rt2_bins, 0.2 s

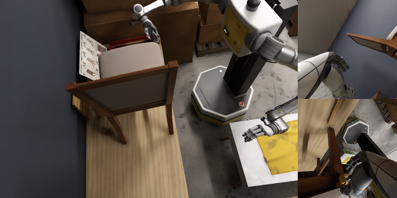R 561 -247 395, 16 99 2, -62 11 -77, 49, tips 13 18 134, 25 83 135, 7 83 135, -11 43 71. L 314 578 345, 96 12 -27, -28 12 -95, 59, tips 12 -13 134, 25 -89 135, 6 -89 135, -11 -89 131. Base. Camera 825 748 1598, -6 -44 -90, -93 34 -10

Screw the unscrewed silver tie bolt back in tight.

0 128 128 128 114 45 129 133 128 128 128 128 128 128 128 128 128 128 128 128 128 128 128 128 128 128 108 128 128 128 128 128 128 128 128 128 128 128 128 128 128 128
